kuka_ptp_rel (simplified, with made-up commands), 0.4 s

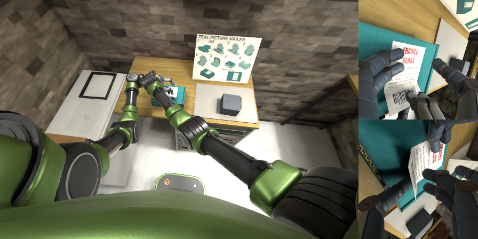R joints -43 45 47 -11 -103 55, 628 137 95, 61 -34 -71, 76 0 65, 13, tips 0 -16 145, 12 14 147, -12 14 146. L joints 13 28 60 86 -84 80, 698 149 101, 31 -65 -69, 13 -69 71, 40, tips 0 29 145, 12 -29 146, -12 -28 146. Torso joints 729. Base. Camera 96 10 815, 45 6 -89, 13 -99 0

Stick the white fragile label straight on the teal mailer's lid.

R: PTP_REL {A1 0.18, A2 -0.26, A3 0.60, A4 0.86, A5 -0.95, A6 -0.25}
R: GRIP(13.7)
R: SET_thumb({thumb_x 0.0, thumb_y -1.3, thumb_z 0.4})
L: PTP_REL {A1 -0.08, A2 0.20, A3 0.16, A4 -0.25, A5 -0.07, A6 0.41}
L: GRIP(49.3)
SET_base({forward 0.0, left 0.1, turn_left 0.05})
